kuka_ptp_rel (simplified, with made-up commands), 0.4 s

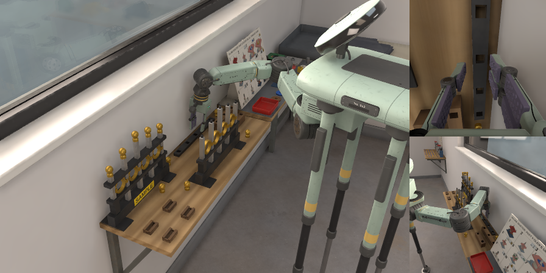R joints 41 102 -86 106 -83 86 -39, 722 117 63, 12 3 -99, 96 26 12, 36. Torso joints 583. Base. Camera -439 1330 1096, 57 -62 -55, -74 -68 0

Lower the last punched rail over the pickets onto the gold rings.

PTP_REL {A1 -0.14, A2 -0.05, A3 -0.10, A4 -0.12, A5 -0.07, A6 -0.04, A7 0.01}
